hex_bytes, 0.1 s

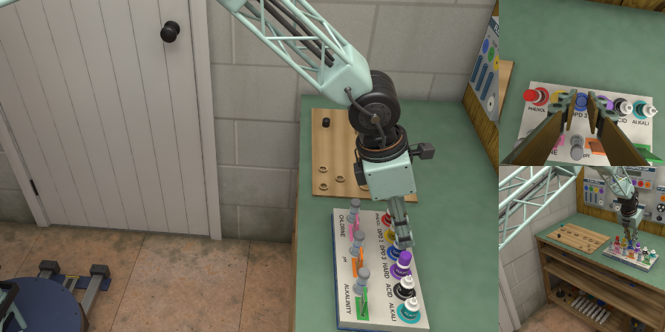R 325 726 647, 35 94 -4, -10 0 -99, 22. Camera 821, 0 64 77, 100 0 0

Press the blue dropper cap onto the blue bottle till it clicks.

800800800800800800D1D
